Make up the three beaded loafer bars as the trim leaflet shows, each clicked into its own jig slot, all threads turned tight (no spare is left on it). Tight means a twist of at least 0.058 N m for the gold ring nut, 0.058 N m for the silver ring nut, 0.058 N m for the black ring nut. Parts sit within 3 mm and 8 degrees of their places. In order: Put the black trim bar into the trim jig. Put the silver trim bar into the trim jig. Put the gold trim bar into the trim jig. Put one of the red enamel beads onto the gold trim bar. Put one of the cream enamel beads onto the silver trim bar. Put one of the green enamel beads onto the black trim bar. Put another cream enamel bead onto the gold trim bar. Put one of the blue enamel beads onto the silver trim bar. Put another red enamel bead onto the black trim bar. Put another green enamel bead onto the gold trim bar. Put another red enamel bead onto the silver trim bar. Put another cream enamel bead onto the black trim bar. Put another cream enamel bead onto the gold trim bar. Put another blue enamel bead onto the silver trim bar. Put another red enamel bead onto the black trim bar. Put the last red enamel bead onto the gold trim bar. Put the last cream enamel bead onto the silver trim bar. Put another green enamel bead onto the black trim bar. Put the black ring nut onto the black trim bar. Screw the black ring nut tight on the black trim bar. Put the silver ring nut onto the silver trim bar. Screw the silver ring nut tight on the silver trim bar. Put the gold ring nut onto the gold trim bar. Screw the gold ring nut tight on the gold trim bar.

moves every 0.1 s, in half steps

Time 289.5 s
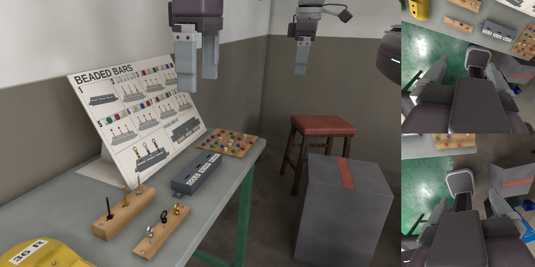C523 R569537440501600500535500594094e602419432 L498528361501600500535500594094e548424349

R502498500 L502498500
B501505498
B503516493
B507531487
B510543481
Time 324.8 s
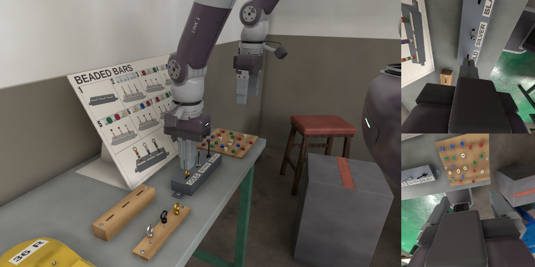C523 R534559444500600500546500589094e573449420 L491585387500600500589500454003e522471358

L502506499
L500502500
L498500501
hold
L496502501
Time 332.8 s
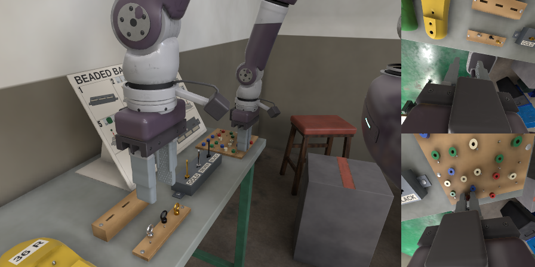C523 R532596435500600500553500585011e557474423 L483562332500600500546500589040e523447323

hold
hold
R502486499
R502472499
R499460498
R496450493
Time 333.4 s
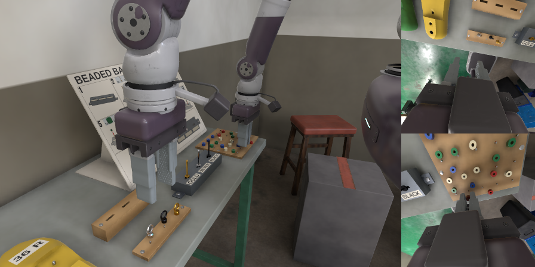C523 R532591435500600500553500585011e559470422 L483562332500600500546500589040e523447323

R486438481500498500500
R475432468
R459442450499496498500
R446456435
R437472426498496501500
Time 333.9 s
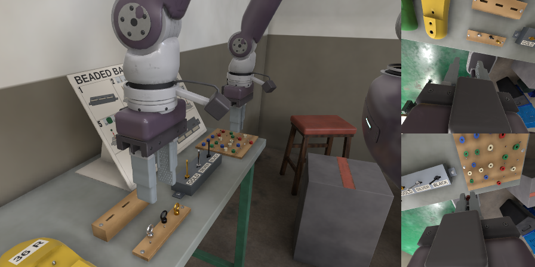C523 R523576425500600501551499586011e560460412 L483562332500600500546500589040e523447323

R433486423498496501500
R434494424
R433498423498496501500
R435500422
R435502422499496503500
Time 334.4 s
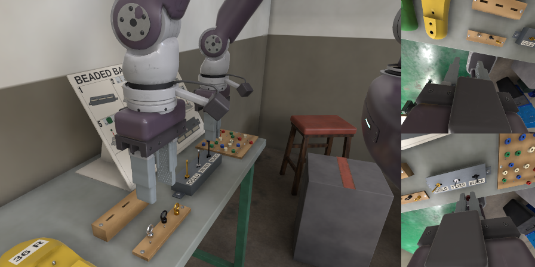C523 R505574404501600501548499588011e551465399 L483562332500600500546500589040e523447323

R439504427499496503500
R446506437
R460508452499498503500
R475510468
R486508483499498503500 L504498501
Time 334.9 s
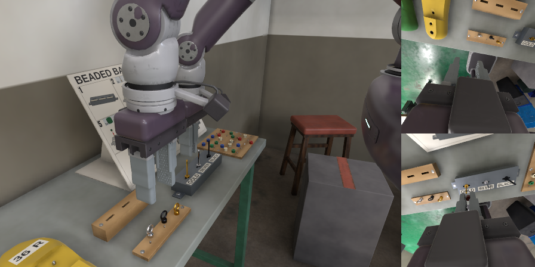C523 R492576388500600500546500589011e545473391 L483562332500600500546500589040e523447323

R499506496
hold
R503500501
hold
hold
hold
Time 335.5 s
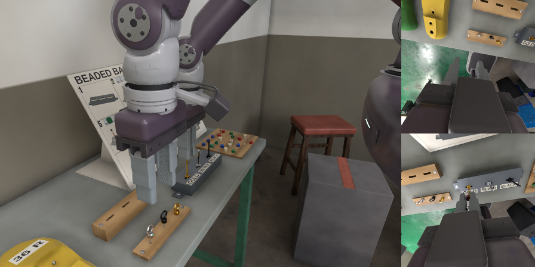C523 R491577388500600500546500589011e544474391 L483562332500600500546500589040e523447322

hold
hold
R505498503
hold
R503500501
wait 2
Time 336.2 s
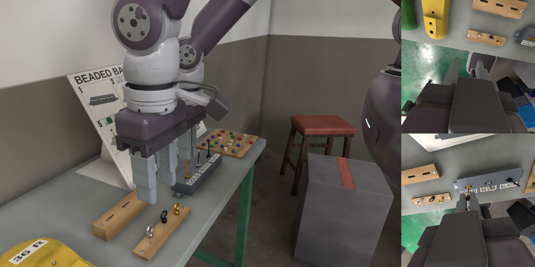C523 R491577388500600500546500589011e544474391 L483562332500600500546500589040e523447322

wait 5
R503500501
R503504503
R503506503
R503508501
R502506499
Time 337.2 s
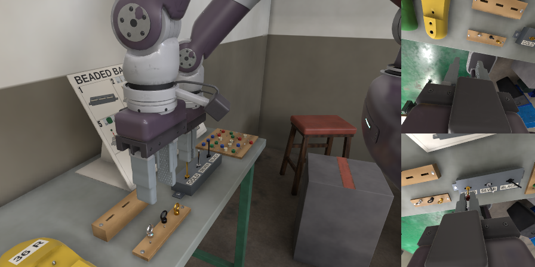C523 R491579388500600500546500589011e544475391 L483562332500600500546500589040e523447322

R502504499
R503504501
R503506501
R503506501
R503504501
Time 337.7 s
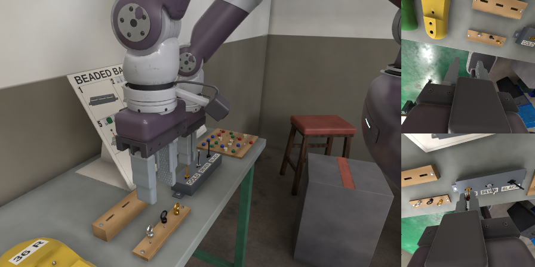C523 R491581388500600500546500589011e543477391 L483562332500600500546500589040e523447322

hold
hold
hold
R504506501
R503514501
R503522501
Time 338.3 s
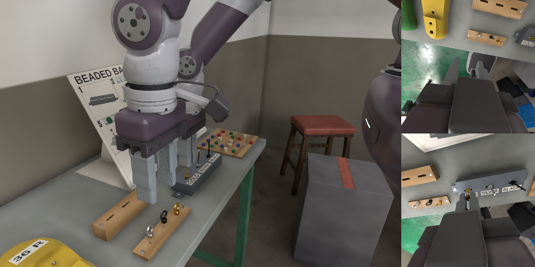C523 R491583388500600500546500589011e543478391 L483562332500600500546500589040e523447322

R503528501
R502530499500500500500
R502528499
R503518501
R504508501
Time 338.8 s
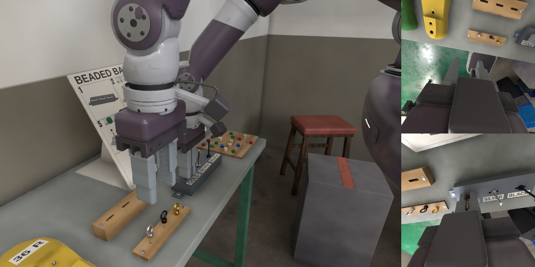C523 R491591388500600500546500589011e541484391 L483562332500600500546500589040e523447322

hold
hold
hold
R503500501500500500510
R503500501500500500507
hold
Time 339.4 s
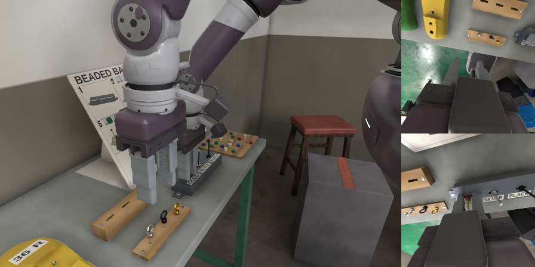C523 R491591388500600500546500589018e541484391 L483562332500600500546500589040e523447322

hold
R502488499
R504472499
R504456501
R503440501
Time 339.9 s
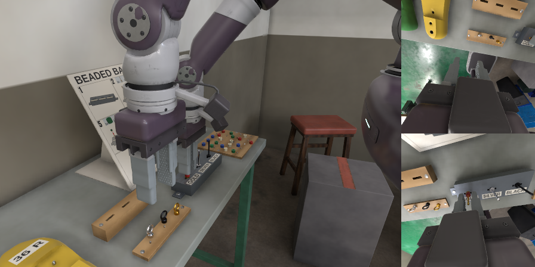C523 R491586388500600500546500589018e542480391 L483562332500600500546500589040e523447322

R505442509500498500500
R512454524
R521472548499496498500
R529488571
R534496588500496500500
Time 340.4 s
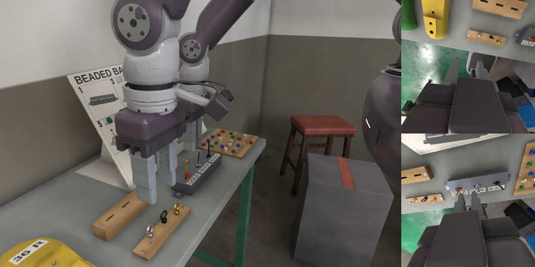C523 R495576398500600500543500590018e546471397 L483562332500600500546500589040e523447322

R540498599502494499500
R540498599502494499500
R540498600502494499500
R542500600502492499500
R541502602500492500500
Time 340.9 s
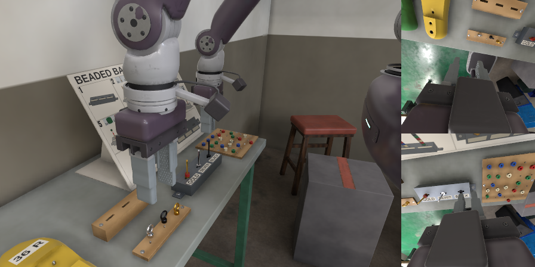C523 R505576425500600500538500593018e552467412 L483562332500600500546500589040e523447322

R540510600500494500500
R540520599502494499500
R534534588504494499500
R527548571502494499500
R519552546502494499500
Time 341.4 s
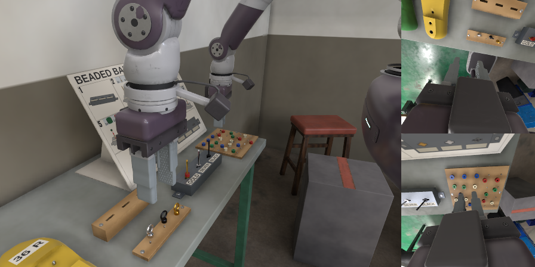C523 R515583450500600499532501595018e555473428 L483562332500600500546500589040e523447322

R510546524
R505532509503496501500
R503518501
hold
R501500497
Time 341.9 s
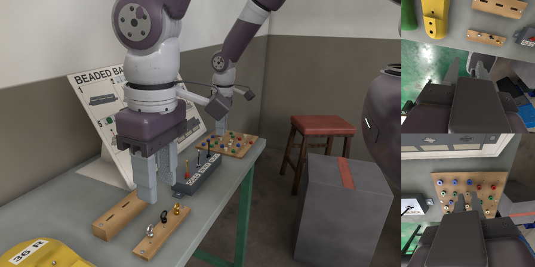C523 R516591453500600500529500596018e554479431 L483562332500600500546500589040e523447322

R501500497
hold
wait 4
R501498497
hold
hold
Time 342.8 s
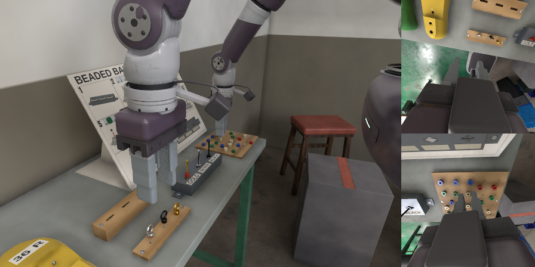C523 R516592453500600500529500596018e554480430 L483562332500600500546500589040e523447322

hold
R500512500500480500500
R499526498500464500500
R501522497500474500500
R502510499
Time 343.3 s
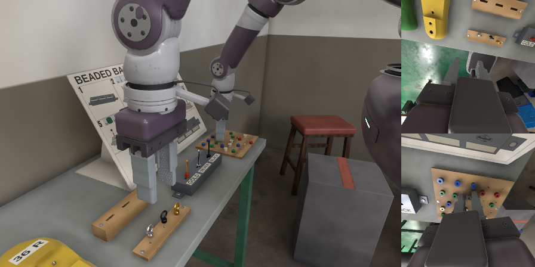C523 R516596452500600500512500599018e553483431 L483562332500600500546500589040e523447322

L502498499
hold
R500498500
hold
R502498499500500500482
hold
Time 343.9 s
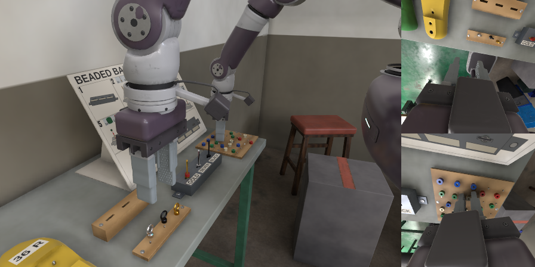C523 R515596453500600500512500599010e553483431 L483562332500600500546500589040e523447322

hold
hold
hold
R502486499
R502472499
R501458496500504500500
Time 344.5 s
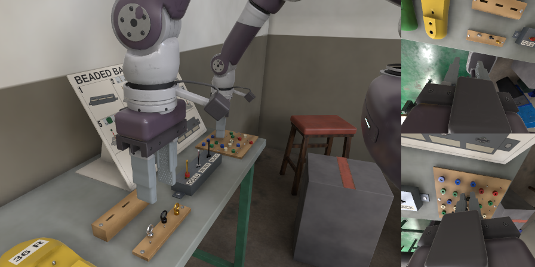C523 R516592453500600500512500599010e553481430 L483562332500600500546500589040e523447322

R499448490500506500500
R494436475499508498500
R486432456499512498500
R479442433500514500500
R473458414498514501500
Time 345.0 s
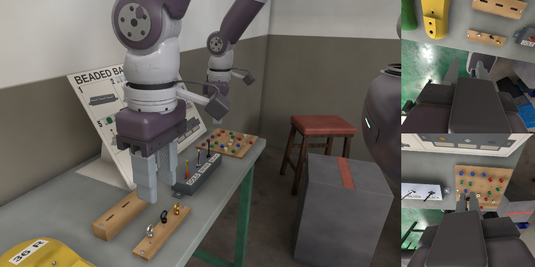C523 R511576441500600501523499597010e555468422 L483562332500600500546500589040e523447322

R468474405497514499500
R466488400497514499500
R466496400498516501500
R466500400498516501500
R470502407498514501500
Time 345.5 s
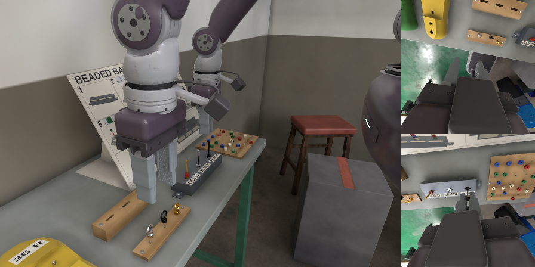C523 R502574414501600501536499593010e550466407 L483562332500600500546500589040e523447323

R474506418498512501500
R480508437499512503500
R487510458499510503500
R494510481498506501500
R500508494500504500500
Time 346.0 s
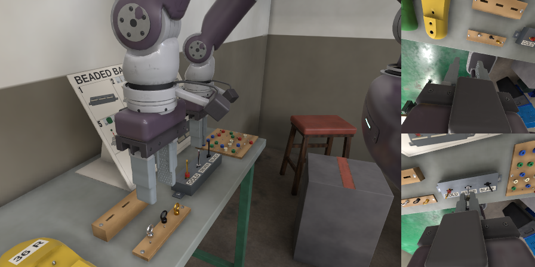C523 R498577402501600500545500590010e547470399 L483562332500600500546500589040e523447323

hold
hold
R503498501
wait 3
R503498501
hold
R503498501
hold
R503498501
hold
hold
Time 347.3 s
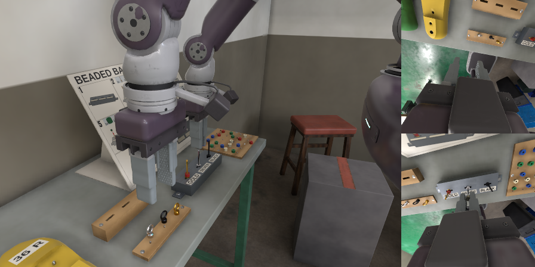C523 R498577402500600500545499589010e547470399 L483562332500600500546500589040e523447322

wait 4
R503502501
R503504501
R503506501
R502506499
R502506499
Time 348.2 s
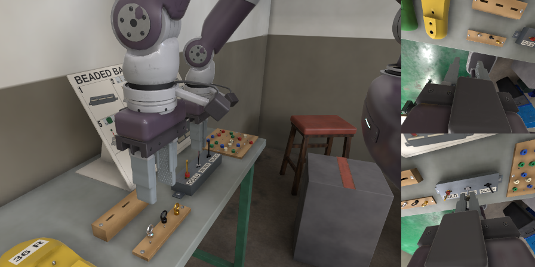C523 R498579402500600500545499589010e546471399 L483562332500600500546500589040e523447322

R503506501
R503506501
R502504499
R502504499
R503506501
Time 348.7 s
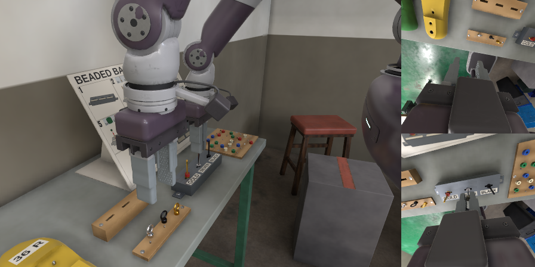C523 R498581402500600500545499589010e546473399 L483562332500600500546500589040e523447322

R503502501
hold
hold
R503504501
R503514501
R503524501
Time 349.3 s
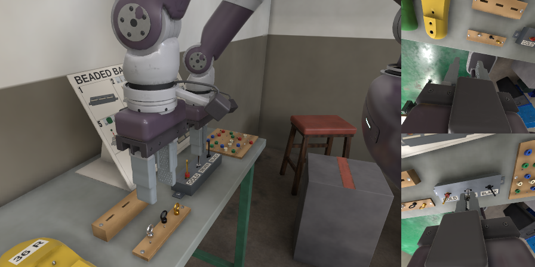C523 R498583402500600500545500589010e545474399 L483562332500600500546500589040e523447322

R503528501
R502530499
R504528499
R503518501
R503508501
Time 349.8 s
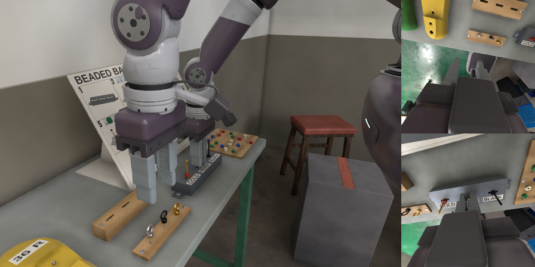C523 R498590402501600500545499589010e543480399 L483562332500600500546500589040e523447323

hold
hold
hold
R503502501498500501510
R503502501498500501508
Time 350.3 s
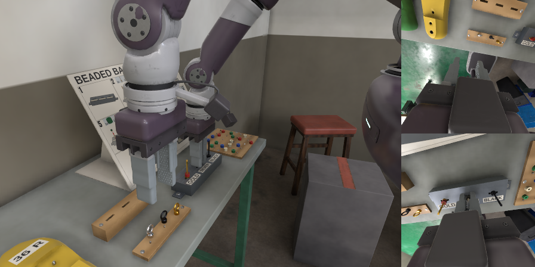C523 R498591402500600500545500589021e543480399 L483562332500600500546500589040e523447323

hold
R502498499
R502488499
R504472499
R504454501
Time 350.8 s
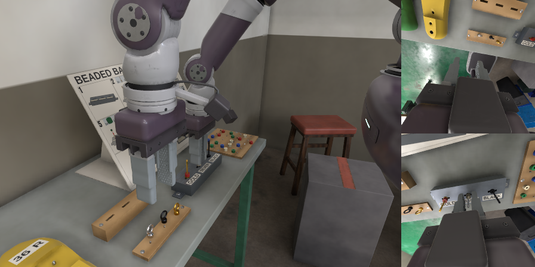C523 R498587402500600500545500589018e544478399 L483562332500600500546500589040e523447322

R503440501
R507444508
R520458517
R534474533
R548490552
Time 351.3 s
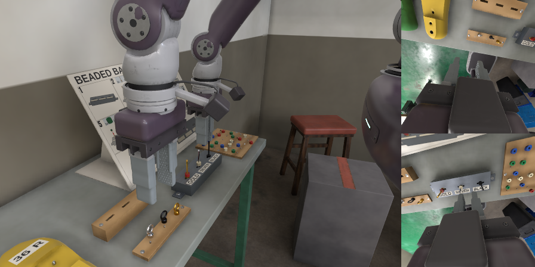C523 R503576407500600500545501589018e549467401 L483562332500600500546500589040e523447323

R558498563
R566498569
R567504571502500499500
R564516570
R557534560
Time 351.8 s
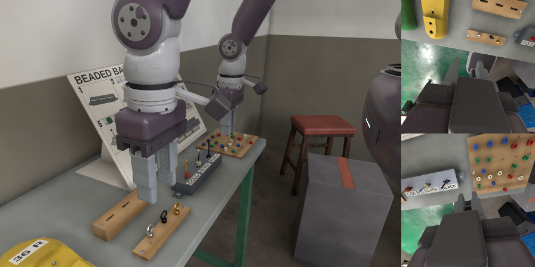C523 R520579426499600500545501589018e556463413 L483562332500600500546500589040e523447322

R542552545
R525556526
R512548511
R505532503
R503516501
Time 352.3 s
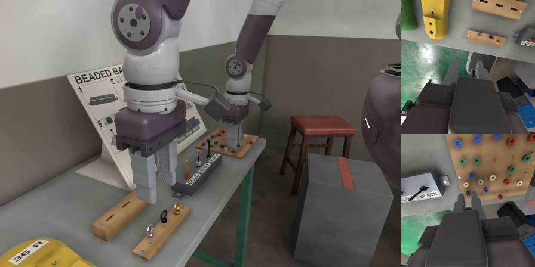C523 R524591431500600500545500589018e555471419 L483562332500600500546500589040e523447322

R502506499
hold
hold
hold
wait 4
R500512500
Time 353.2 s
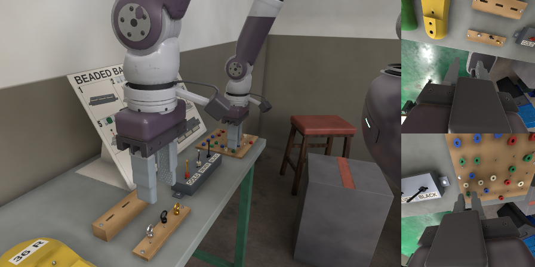C523 R524592431500600500545500589018e554472419 L483562332500600500546500589040e523447323

R500526500
R502522499
R502512499
hold
hold
hold
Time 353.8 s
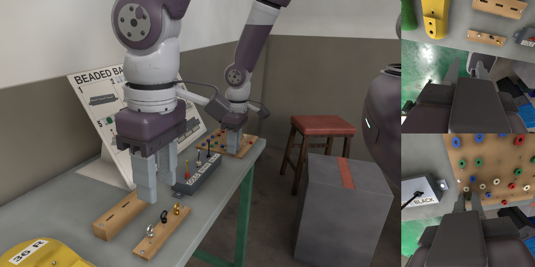C523 R524596431500600500545500589018e553476419 L483562332500600500546500589040e523447322

R502498499500500500482
hold
hold
hold
R502492499
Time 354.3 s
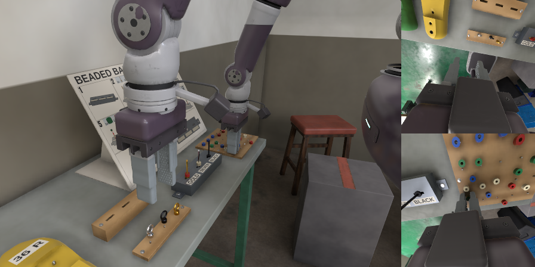C523 R524596431500600500545500589011e553476419 L483562332500600500546500589040e523447323

R502480499
R502466499
R502456499
R496446495
R488434487
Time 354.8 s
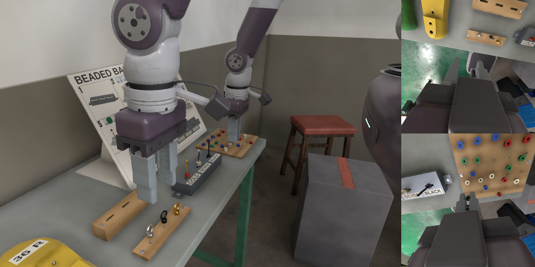C523 R523585430500600500545500589011e556468418 L483562332500600500546500589040e523447323

R471434476
R453448458
R440470450
R440490450
R448500456
